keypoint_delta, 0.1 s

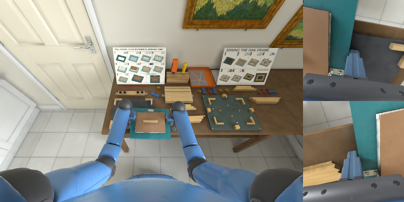R 141 844 398, -4 100 4, -100 -4 1, 0. L -155 832 403, -4 100 4, -100 -4 2, 0. Base. Head 0 55. Camera 856, 0 82 57, 100 0 0

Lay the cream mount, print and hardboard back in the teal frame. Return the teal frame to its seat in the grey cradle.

R493501500500501500500501500 L507501500500501500500501500 B500500500 E499500
